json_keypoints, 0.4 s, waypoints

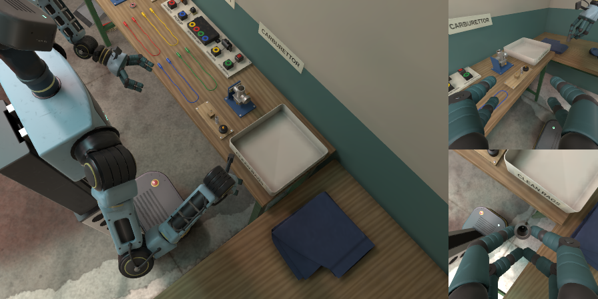R 325 -333 1038, 24 17 -95, 59 -81 0, 18, tips 19 -17 131, 19 17 131, -19 6 127, -19 -7 127. L 313 171 1088, 54 -74 -40, -81 -59 0, 79, tips 19 48 131, 19 -48 131, -19 -48 131, -19 48 131. Base. Camera 125 -598 2074, 24 33 -91, 81 -59 0
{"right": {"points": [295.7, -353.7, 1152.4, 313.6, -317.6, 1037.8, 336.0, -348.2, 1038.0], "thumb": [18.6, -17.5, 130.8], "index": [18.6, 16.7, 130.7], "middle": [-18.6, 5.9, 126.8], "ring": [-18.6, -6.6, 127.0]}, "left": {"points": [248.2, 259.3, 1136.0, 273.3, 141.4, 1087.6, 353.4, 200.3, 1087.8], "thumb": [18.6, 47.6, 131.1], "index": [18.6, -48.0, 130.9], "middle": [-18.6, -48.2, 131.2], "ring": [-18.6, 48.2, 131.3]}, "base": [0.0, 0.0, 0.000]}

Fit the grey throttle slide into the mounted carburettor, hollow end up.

{"right": {"points": [302.7, -359.9, 1148.6, 324.4, -329.5, 1033.9, 338.6, -348.9, 1034.0], "thumb": [18.6, -6.2, 126.7], "index": [18.6, -0.8, 123.7], "middle": [-18.6, 1.0, 124.7], "ring": [-18.6, -1.6, 124.9]}, "left": {"points": [255.4, 252.0, 1136.0, 280.3, 134.2, 1087.1, 360.5, 193.6, 1086.6], "thumb": [18.6, 47.8, 131.1], "index": [18.6, -48.3, 130.9], "middle": [-18.6, -48.5, 131.2], "ring": [-18.6, 48.5, 131.3]}, "base": [65.7, -72.0, 0.001]}
